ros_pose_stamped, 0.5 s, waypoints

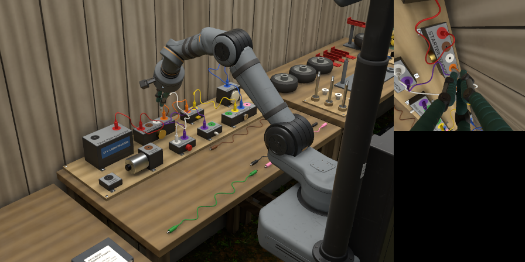R 799 -77 163, 52 -24 -82, 79 51 35, 9. Base. Camera -398 932 937, 61 -61 -50, -70 -71 1
pose: {position: {x: 0.7990, y: -0.0773, z: 0.1631}, orientation: {x: 0.496, y: 0.815, z: 0.036, w: 0.298}}
gripper: {position: 0.0086}
base: {forward: 0.0000, left: 0.0000, turn_left: 0.000}

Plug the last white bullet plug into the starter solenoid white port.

pose: {position: {x: 0.8230, y: -0.0738, z: 0.1231}, orientation: {x: 0.464, y: 0.806, z: 0.008, w: 0.368}}
gripper: {position: 0.0000}
base: {forward: 0.0001, left: -0.0007, turn_left: 0.000}
